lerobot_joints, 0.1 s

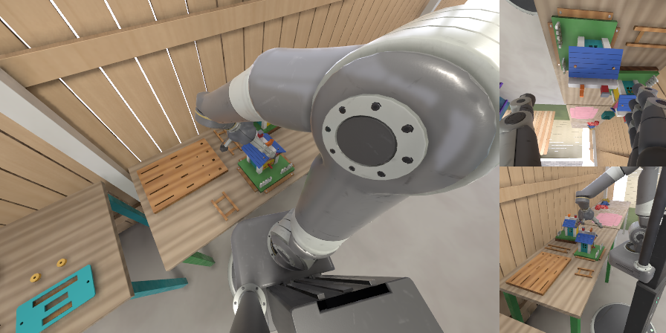R joints -32 -2 -4 129 -61 71 7, 455 23 295, 26 -52 -82, 91 42 2, 152, tips 0 -98 173, 30 95 176, 0 96 175, -30 95 175. Torso joints 798. Base. Camera 8 143 813, 53 -11 -84, -20 -98 0
{"j1.pos": -31.5, "j2.pos": -1.6, "j3.pos": -4.3, "j4.pos": 129.4, "j5.pos": -61.4, "j6.pos": 70.9, "j7.pos": 7.0, "grip.pos": 100, "thumb_x.pos": 0.0, "thumb_y.pos": -97.6, "thumb_z.pos": 173.2, "index_x.pos": 30.3, "index_y.pos": 95.0, "index_z.pos": 175.9, "middle_x.pos": 0.0, "middle_y.pos": 95.5, "middle_z.pos": 175.4, "ring_x.pos": -30.3, "ring_y.pos": 95.1, "ring_z.pos": 175.2, "t1.pos": 797.7, "forward.pos": 0.0, "left.pos": 0.0, "turn_left.pos": 0.0}

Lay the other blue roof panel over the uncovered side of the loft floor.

{"done": true}
